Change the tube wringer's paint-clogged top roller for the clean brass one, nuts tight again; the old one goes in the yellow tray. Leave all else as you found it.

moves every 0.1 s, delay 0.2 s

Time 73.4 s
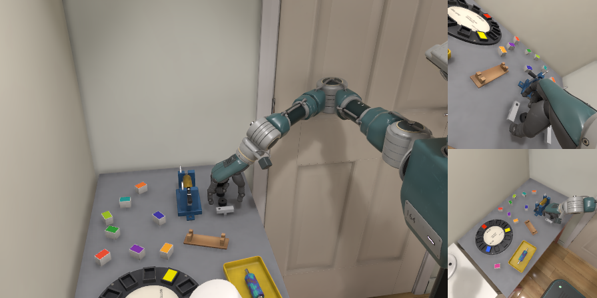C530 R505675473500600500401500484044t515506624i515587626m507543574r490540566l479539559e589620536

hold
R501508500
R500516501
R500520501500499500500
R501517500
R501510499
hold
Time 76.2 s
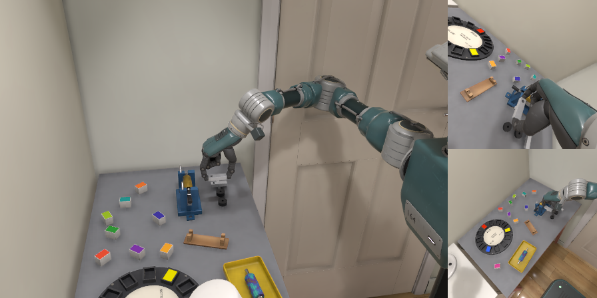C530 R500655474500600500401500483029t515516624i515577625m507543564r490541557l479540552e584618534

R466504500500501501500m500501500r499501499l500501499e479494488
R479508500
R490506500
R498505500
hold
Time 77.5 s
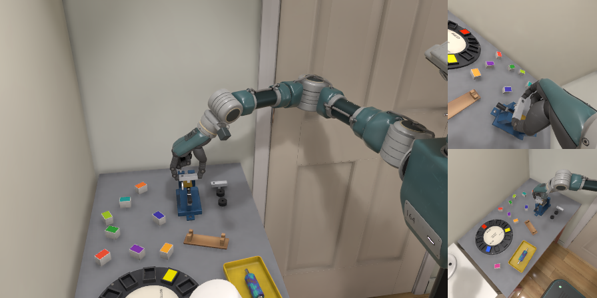C530 R479655474500600499401500484030t515516624i515577625m507545563r490542556l478542551e571614528

R501504500
R501505499
R501505498
R501504498
R501504499
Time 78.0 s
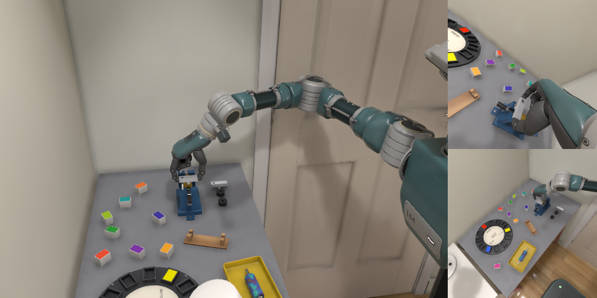C530 R479657474500600500401500484030t515516624i515577625m507545563r490542556l478542551e571615528

R502504499
R502505499
R501504499
R501504499
R501504499
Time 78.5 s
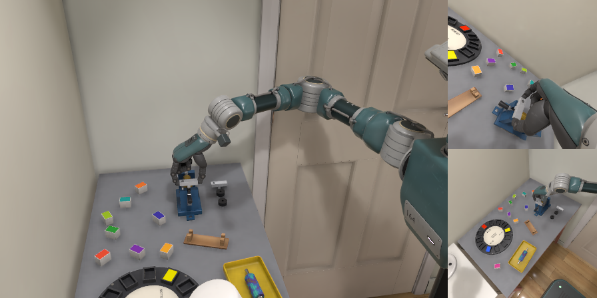C530 R479660474500600499401500484030t515516624i515577625m507545563r490542556l478542551e571616528

R501505499
R501505499
R501504499
R502504499
R502504499
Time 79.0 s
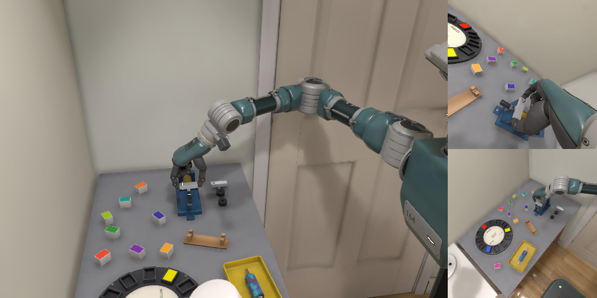C530 R479662474500600499401500484030t515516624i515577625m507545563r490542556l478542551e571617528

R501505499
R501504499
R501499499
hold
hold
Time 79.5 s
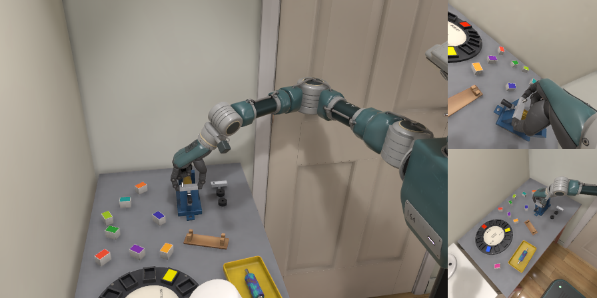C530 R479664474500600499401500484030t515516624i515577625m507545563r490542556l478542551e571617528

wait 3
R501499500t501511499i501489499
R501498500t500505500i500495500
Rt500499500i500501500
Rt500499500
Rt500498500i500502500
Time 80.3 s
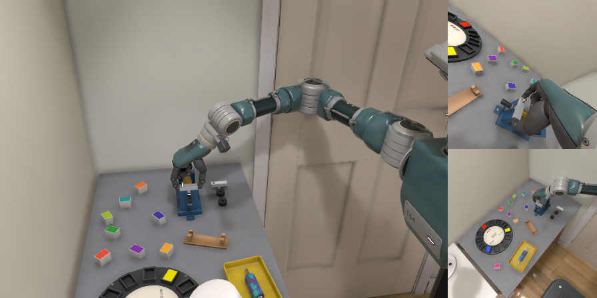C530 R479663474500600499401500484031t515516624i514578626m507545563r490542556l478542551e571617528

R502497498t500498500i500502500
R502489498t500496500i500505500m500500501
R503481501t500492500i500508500m500499505r500497503l500499501
R508475510m500498507r500498506l501498505
R516474522m500498508r500499505l500498504
R524482534m500500506r500500503l501498506
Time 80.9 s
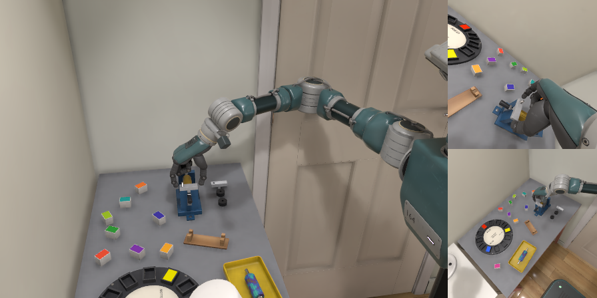C530 R480660474500600499401500484039t515511624i514584626m507545564r490542556l478542551e571616528

R529493541r500500502
R531499544m499501502r500500502l501500504
R530503543r500500502l501500502
R527514537r500500502
R521527529r500500502l500500501
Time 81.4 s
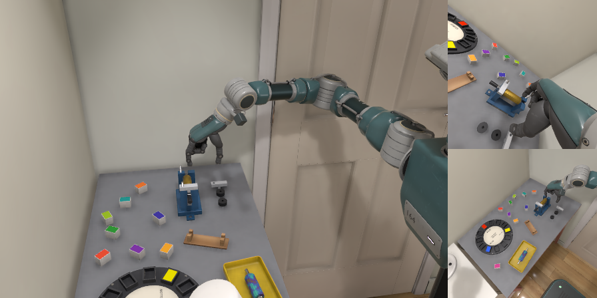C530 R491653492500600499401499484045t515506624i514587626m507544573r490540563l479539558e588617536

R513536517r500500502
R506538506
R502533500501500500500
R501526499
R501516499
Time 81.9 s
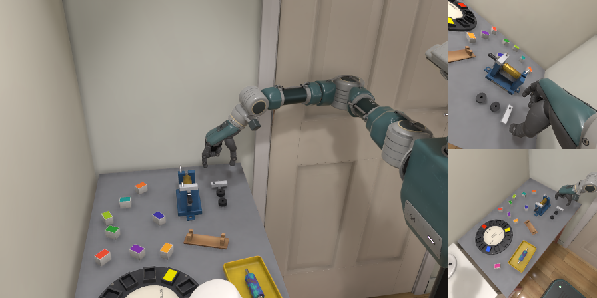C530 R500666505500600499401500484045t515506624i514587626m506544574r490540565l478539560e601619539

R501508499
R501502499
R501501499
hold
hold
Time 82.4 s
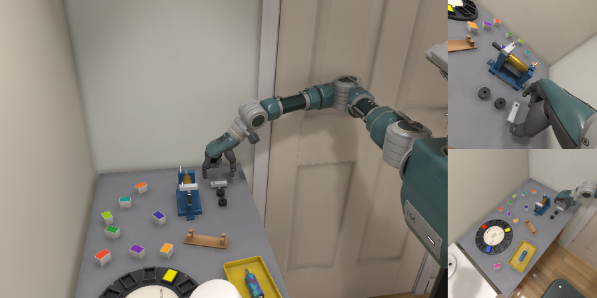C530 R500675505500600500401500484045t515506624i514587626m506544574r490540566l478539560e601619539

hold
R502508500
R502516501
R502519501
R501516499
